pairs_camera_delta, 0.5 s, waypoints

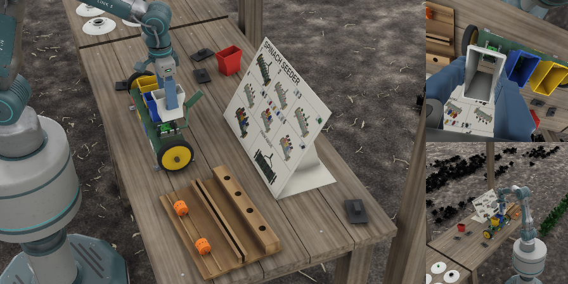R -136 -133 1702, 5 76 65, -36 -59 72, 49. Base. Camera 1196, -5 -76 -64

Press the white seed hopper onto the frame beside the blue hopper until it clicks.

position x=-10 y=+12 z=+6 rotation rx=-0.2 ry=+1.6 rz=+1.5 grip=-9 | base forward=+0 left=+0 turn_left=+0.0
